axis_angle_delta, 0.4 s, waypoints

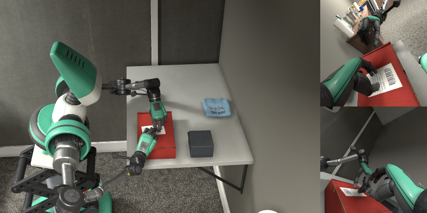R 458 -97 132, 33 84 -43, 33 32 89, 22, tips 16 28 124, 24 65 125, 6 65 125, -10 41 66, -22 39 60. L 497 15 86, -1 3 -100, -21 98 3, 26, tips 15 -26 124, 24 -68 126, 6 -68 126, -10 -40 66, -21 -39 60. Base. Camera 376 -1496 1381, 8 79 -61, 100 -10 0

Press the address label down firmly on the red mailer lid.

right position: 0.0 0.0 0.0; gripper: 2.2; thumb: 0.0 -0.1 0.0; index: 0.0 0.0 0.0; middle: 0.0 0.0 0.0; ring: 0.0 0.0 -0.1; little: 0.0 0.0 0.0
left position: -0.7 0.0 -0.9; rotation: 0.05 1.00 -0.04 0.5; gripper: 2.6; thumb: 0.0 -0.1 0.0; index: 0.0 0.1 0.0; middle: 0.0 0.0 0.0; ring: 0.0 0.0 0.0; little: 0.0 0.0 0.0
